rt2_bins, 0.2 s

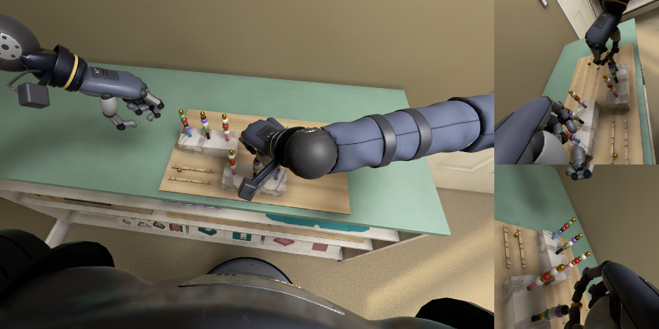R 402 25 169, 21 -3 -98, 69 71 13, 1, tips 19 34 106, 22 55 108, 7 45 62, -10 43 56, -22 42 51. L 399 279 241, -5 -4 -100, -58 81 0, 11, tips 18 -29 106, 18 -65 108, 6 -43 74, -10 -41 66, -22 -39 60. Base. Head 8 60. Camera 116 10 610, 50 7 -86, 14 -99 0

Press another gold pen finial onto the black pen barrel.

0 128 128 128 128 120 128 255 129 128 127 128 128 128 128 128 128 128 128 128 128 128 128 128 128 128 128 128 128 227 128 128 128 128 128 128 128 128 128 128 128 128 128 128 128 128 128 128 128 128
